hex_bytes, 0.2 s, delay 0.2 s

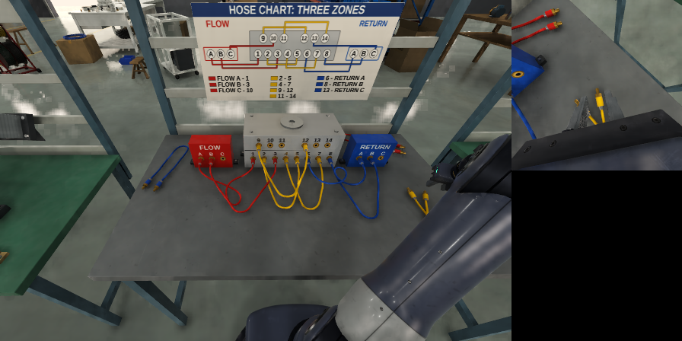R 614 513 465, 21 87 45, 91 0 -42, 32. Base. Head 0 44. Camera 585, 0 69 72, 100 0 0

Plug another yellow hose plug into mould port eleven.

75D7F29097E47E681CB67800800800800800
